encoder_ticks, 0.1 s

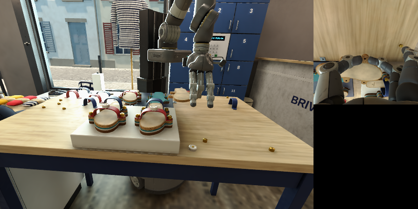R joints 15 36 -25 114 17 37 -18, 473 -296 104, 4 -4 -100, 66 -75 6, 14, tips 0 -21 159, 30 106 170, 0 16 161, -30 113 167. Torso joints 853. Base. Camera 757 -825 284, -65 67 -36, 71 70 3
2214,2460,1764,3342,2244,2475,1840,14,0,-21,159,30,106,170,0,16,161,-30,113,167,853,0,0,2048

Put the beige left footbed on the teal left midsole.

2242,2413,1767,3432,2255,2424,1809,0,0,-10,152,30,103,172,0,-2,151,-30,110,169,853,0,0,2048
